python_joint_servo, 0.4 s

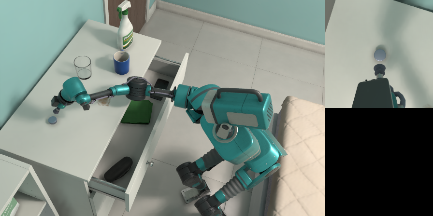R joints 122 42 -58 64 54 -88 27, 684 -411 280, 49 -19 -85, -24 -97 7, 40. Torso joints 229. Camera 709 462 1405, -32 -51 -80, -89 44 8
arm.servo_j([2.128, 0.731, -1.013, 1.123, 0.942, -1.533, 0.471])
arm.gripper.move(0.040)
torso.move(0.229)

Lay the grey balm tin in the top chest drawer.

arm.servo_j([2.122, 0.720, -1.018, 1.091, 0.937, -1.506, 0.461])
